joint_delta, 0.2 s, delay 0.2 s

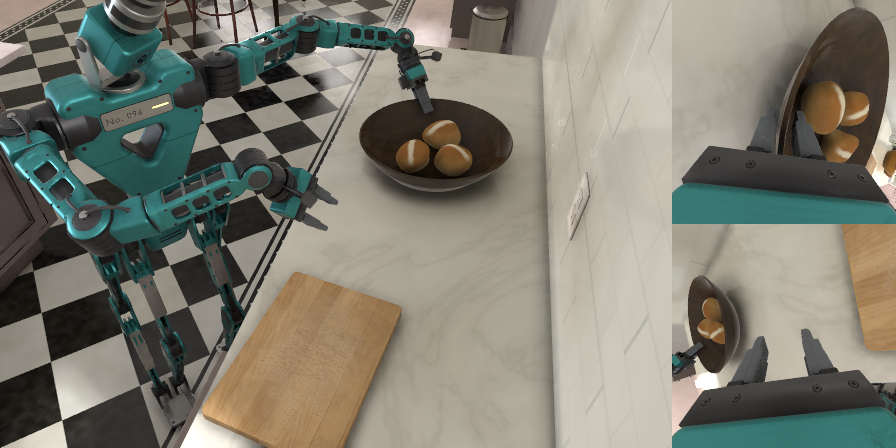R joints 79 -4 -72 73 -104 63 54, 481 216 141, 16 65 -75, 37 -74 -56, 48. L joints 88 108 -103 46 -41 66 -13, 219 784 68, 63 -1 -78, 69 -47 56, 26. Torso joints 229. Camera 1154 -268 866, -59 45 -67, 61 79 0

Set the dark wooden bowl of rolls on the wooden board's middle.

R501498500498500500500500 L502497496492504503496474
